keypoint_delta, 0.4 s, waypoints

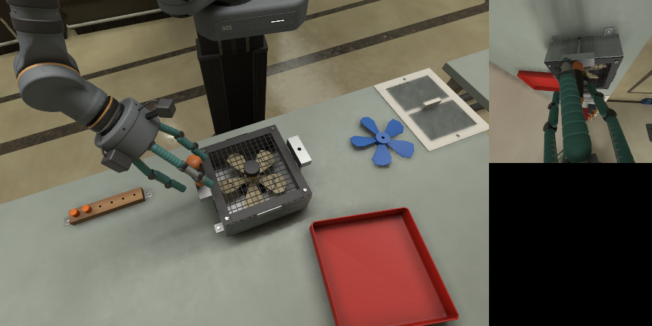R -124 518 274, 56 82 -10, -61 50 62, 80. Base. Camera 687, -4 86 50, 100 4 0

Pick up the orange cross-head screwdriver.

R552480497411578516382503521
